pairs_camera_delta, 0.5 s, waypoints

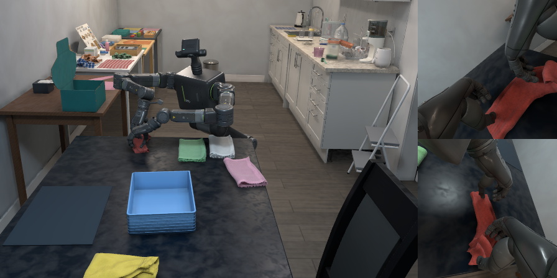R -361 -30 2297, 8 83 55, -45 53 -72, 52, tips 15 14 124, 21 81 125, 4 81 125, -13 81 122, -28 83 110. L -373 32 2157, -23 90 36, 97 21 10, 29, tips 15 -25 124, 21 -69 125, 4 -69 125, -12 -69 122, -28 -71 109. Base. Camera 1632, 2 -93 -37

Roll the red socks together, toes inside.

R: position x=+3 y=+10 z=+9 rotation rx=+2.2 ry=-0.6 rz=-1.5 grip=-2 thumb thumb_x=+0 thumb_y=+1 thumb_z=+0 index index_x=+0 index_y=-1 index_z=+0 middle middle_x=+0 middle_y=-2 middle_z=+0 ring ring_x=+0 ring_y=+0 ring_z=+0 little little_x=+0 little_y=-1 little_z=+0 | L: position x=+0 y=+13 z=+7 grip=+1 thumb thumb_x=+0 thumb_y=+0 thumb_z=+0 index index_x=+0 index_y=+0 index_z=+0 middle middle_x=+0 middle_y=+0 middle_z=+0 ring ring_x=+0 ring_y=+0 ring_z=+0 little little_x=+0 little_y=+0 little_z=+0 | base forward=+0 left=+0 turn_left=+0.0
